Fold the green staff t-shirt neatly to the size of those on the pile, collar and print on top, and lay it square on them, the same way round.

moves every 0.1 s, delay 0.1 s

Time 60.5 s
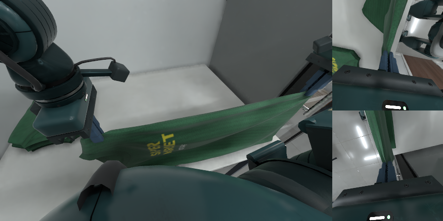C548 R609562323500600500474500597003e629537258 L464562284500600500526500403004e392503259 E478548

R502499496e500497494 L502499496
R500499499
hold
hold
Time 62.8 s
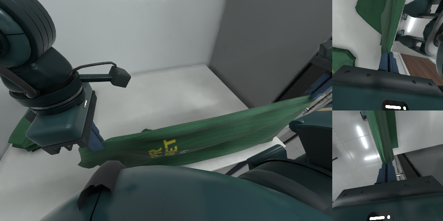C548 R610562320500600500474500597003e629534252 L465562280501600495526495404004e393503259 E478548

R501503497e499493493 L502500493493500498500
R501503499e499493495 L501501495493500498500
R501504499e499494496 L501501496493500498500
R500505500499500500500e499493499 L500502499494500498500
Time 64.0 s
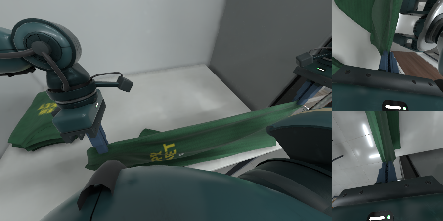C548 R609572324503599490474510596003e628525257 L464571282508596472525471407003e392513265 E478548

R497513510496500498500 L496514511498500499500
R497514510495500498500 L496515511497500499500
R497515511495500499500 L496515512
R497515511496500499500 L497515513498500500500
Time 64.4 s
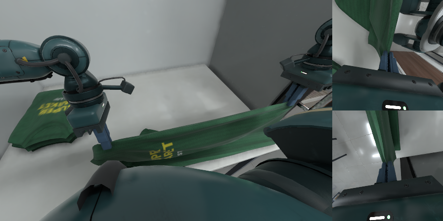C548 R608578328505598483475517595003e628526265 L463577287509595469524467409003e393518267 E478548

R497514511496500498500 L497515512497500499500
R497514511496500498500 L496516512497500499500
R497515512496500499500 L496515513498500499500
R497515512495500499500 L496515513498500500500
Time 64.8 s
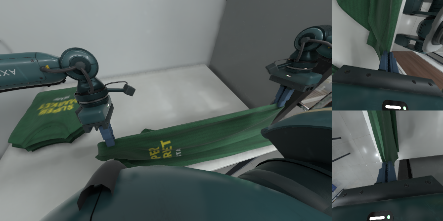C548 R606585333507597477475524594003e627529274 L461584293510593465524464410003e394523270 E478548

R497515512495500498500 L496515513497500500500
R497514513496500498500 L496516513497500499500
R496514513496500499500 L496515513497500499500e506506506
R496514512496499499500 L496514513498500499500e506507506
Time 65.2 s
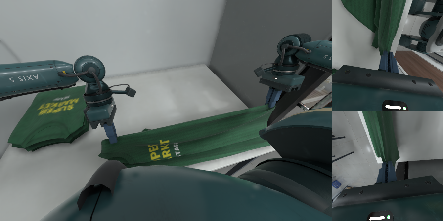C548 R605591338508595470476531592003e624534283 L460591298511592461524460412003e396528273 E478548

R497514512495499498500 L497514513498500499500e506510506
R497513512495500498500 L497514513498500499500
R497513513496500498500 L496513513498500500500
R497512513497500499500 L496513513498500500500
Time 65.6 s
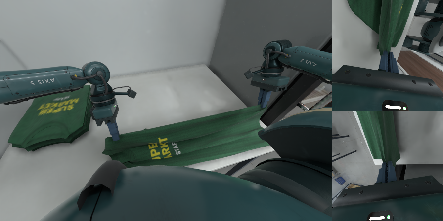C548 R603597343510592463476538589003e620539292 L458597304512590458523456413003e399531275 E478548

R496512513 L496513513
R496512513 L496513513
R496512514 L496512513
R497512514 L496512514
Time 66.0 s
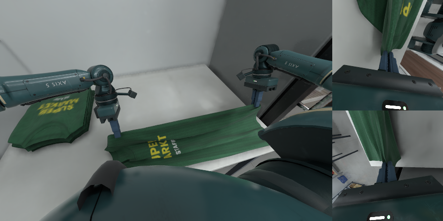C548 R602603349511591461476541588003e616544298 L457603310512589456523455414003e402535278 E478548

R496512514e490505513 L496512514
R496512514 L496512514
R496511514500500500500 L496512513
R496511514 L496511513
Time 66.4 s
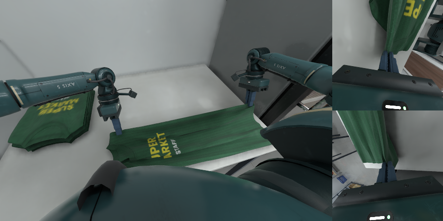C548 R600608355511591461476541588003e612546304 L455608316512589456523455414003e406539280 E478548

R496511514 L496511514
R496511514 L496511514
R496511514 L496511514501500500500
R496511515499500499500 L496511514
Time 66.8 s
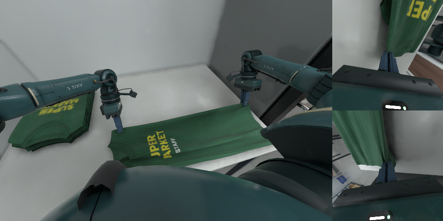C548 R598613361511591460477541588003e606550310 L453613322512589456523455414004e411543283 E478548

R496511515 L496511514
R495511515 L496510514
R496510515 L497510514
R496509515 L497509514
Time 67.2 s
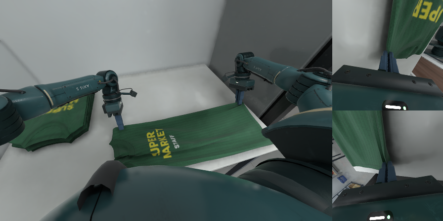C548 R596618367511591459477542588003e598553316 L452618328512589457523455413004e417546285 E478548

R496509514 L496509513
R496508512 L497508511501500501500
R498506509 L498505508
R499503506 L498503505
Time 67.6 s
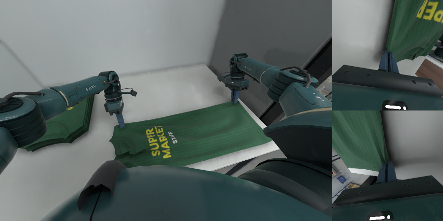C548 R595621373511591459477542588003e588555322 L450621333512590457523456413004e425550287 E478548

R499501503 L499502503
hold
hold
hold
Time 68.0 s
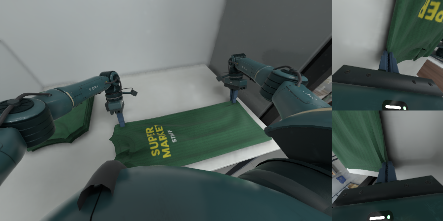C548 R594622375512591459477542588003e585556324 L450622335511590458523456413004e427551288 E478548

R500500500500500500521 L500500500500500500522
hold
L500499500
hold
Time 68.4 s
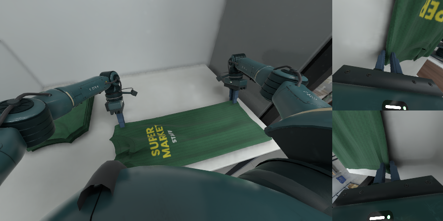C548 R594622375512591460477542588018e585556324 L450622335511590458523456413020e427551288 E478548

hold
hold
R500499500
L500499501
R500499501
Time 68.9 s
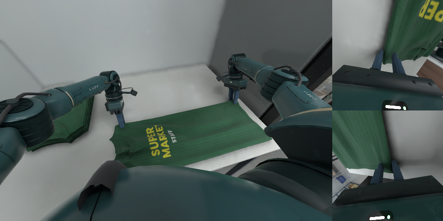C548 R594622375512591460477542588024e585556323 L450622335511590458523456413026e427551288 E478548

R500499501 L500499500
R499498501 L500499500
R499496501 L499496502
R499493502 L499493503
